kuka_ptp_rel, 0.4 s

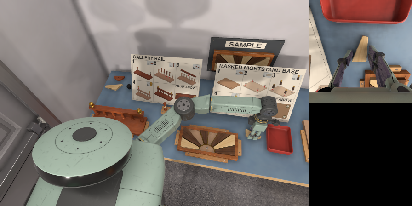R joints 35 101 91 57 80 95 2, 516 -590 28, 0 0 -100, -100 7 0, 44. Torso joints 610. Base. Camera -42 -269 1047, 56 19 -81, 17 -98 -12

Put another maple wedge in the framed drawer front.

GRIP(0.1)
